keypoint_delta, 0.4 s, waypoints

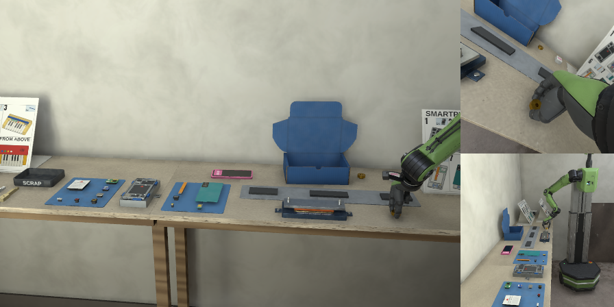R 517 654 1298, -1 100 1, 16 0 99, 21, tips 16 30 124, 24 65 125, 6 66 126, -10 40 64. Base. Camera 675, 0 34 94, 100 0 0

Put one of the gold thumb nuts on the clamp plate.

R509451495486499525481498495t501516495i499492498m500491496r500500496 B500500500
